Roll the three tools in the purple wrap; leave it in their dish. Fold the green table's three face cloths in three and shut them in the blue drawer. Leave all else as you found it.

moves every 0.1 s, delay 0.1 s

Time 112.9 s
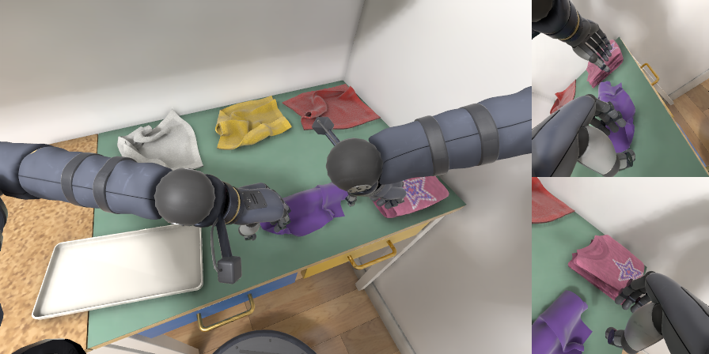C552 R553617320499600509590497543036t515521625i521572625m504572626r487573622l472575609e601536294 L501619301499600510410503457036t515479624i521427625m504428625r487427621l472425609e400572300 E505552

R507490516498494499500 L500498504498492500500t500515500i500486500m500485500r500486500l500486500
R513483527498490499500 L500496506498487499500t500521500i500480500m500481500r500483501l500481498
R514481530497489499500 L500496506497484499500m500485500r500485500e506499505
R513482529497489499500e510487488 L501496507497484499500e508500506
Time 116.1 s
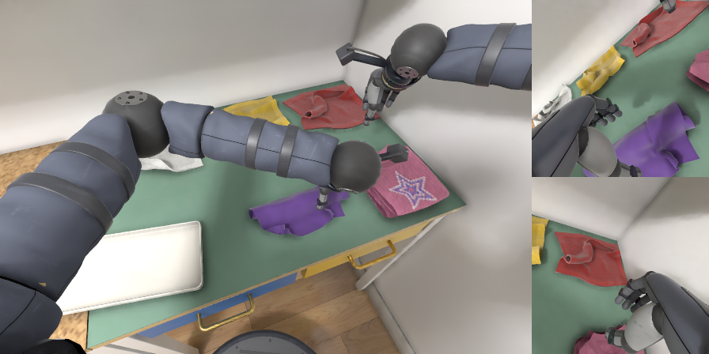C552 R561599366500600501526499597036t515521625i521572625m504572626r487573622l472575609e610531286 L526622327499600500533501406080t515501624i521406625m504406625r487406622l472405607e456568315 E505552

L499518502
L499514502
L500511501
L500509500500499500500
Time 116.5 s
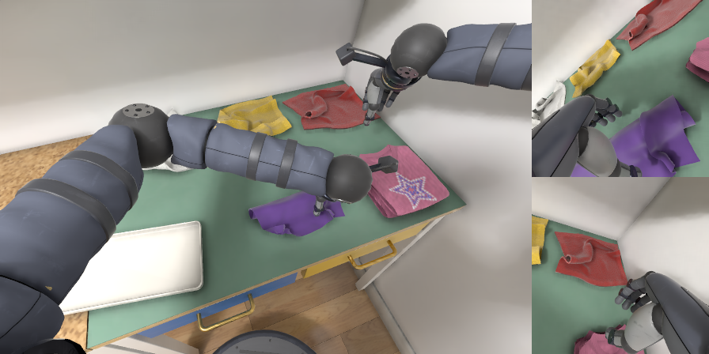C552 R561598366500600501526499597036t515521625i521572625m504572626r487573622l472575609e610531285 L526629329499600500534500406080t515501624i521406625m504406625r487406622l472405607e456571314 E505552

L500508499
L500508500
L500507500
L500505500
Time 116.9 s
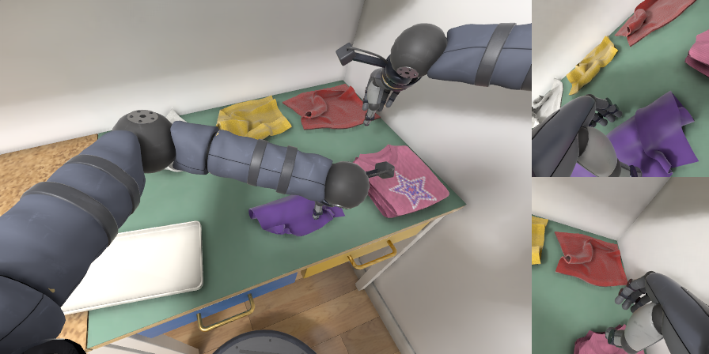C552 R561599366500600501526499597036t515521625i521572625m504572626r487573622l472575609e610531285 L526633329499600500535501406080t515501624i521406625m504406625r487406622l472405607e456573314 E505552

hold
L500501500
hold
hold
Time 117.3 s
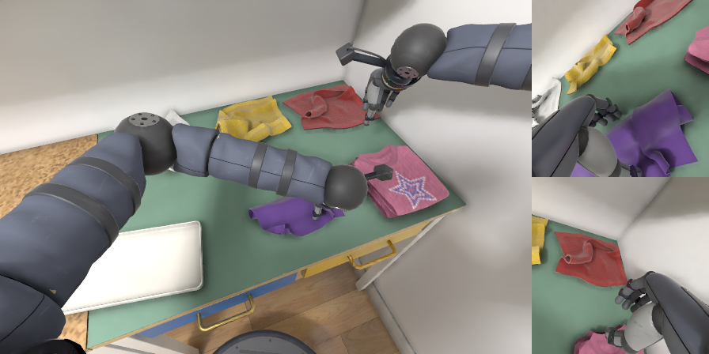C552 R561599366500600501526499597036t515521625i521572625m504572626r487573622l472575609e610531285 L526634328499600500535500406080t515501624i521406625m504406625r487406622l472405607e456574314 E505552

hold
Lt500494500i500506500m500505500r500505500l500503501
hold
Lt500494500i500506500m500505500r500505500
Lt500495500i500506500m500505500r500505500l500509501
